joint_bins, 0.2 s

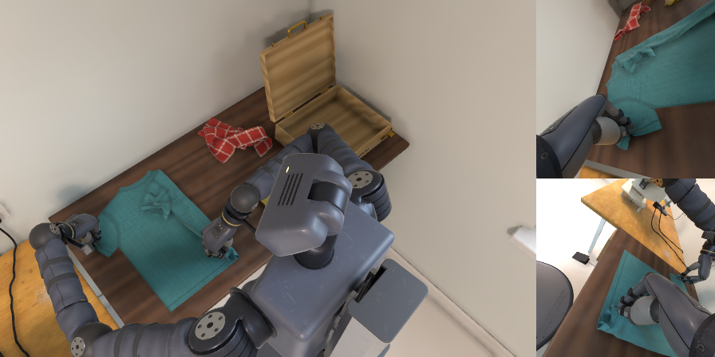R joints 59 34 -85 129 52 -65 17, 327 2 50, -1 -9 -100, 24 97 -9, 0, tips 15 42 125, 22 50 126, 6 51 126, -13 47 121, -27 49 109. L joints 54 33 -47 62 84 -70 -56, 635 222 23, 0 0 -100, -38 92 1, 0, tips 12 -46 124, 22 -51 126, 3 -53 127, -13 -47 122, -28 -49 109. Torso joints 634. Base. Camera -130 365 1266, 36 -44 -82, -73 -68 4

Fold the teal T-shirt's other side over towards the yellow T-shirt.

129 135 127 131 137 133 115 0 128 128 128 128 128 128 128 128 128 128 128 128 128 128 128 128 128 128 128 128 128 128 0 128 128 128 128 128 128 128 128 128 128 128 128 128 128 128 128 128 128 128
